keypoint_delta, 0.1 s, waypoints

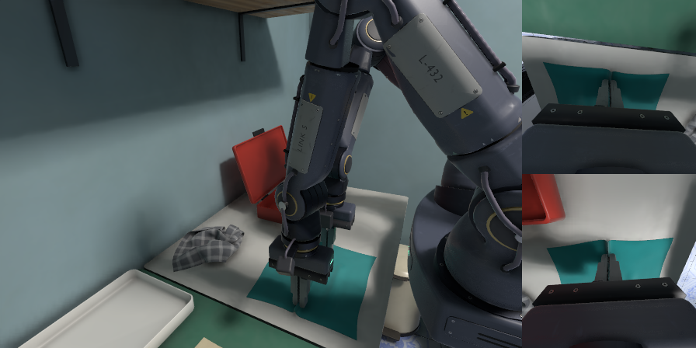R 150 434 606, 0 100 0, 88 0 -47, 2. L 60 434 438, 0 100 0, -88 0 47, 3. Base. Camera 451, -1 36 93, 100 4 0

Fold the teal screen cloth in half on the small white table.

R500472499504499500496499504 L500473499495499503503500499 B500499499
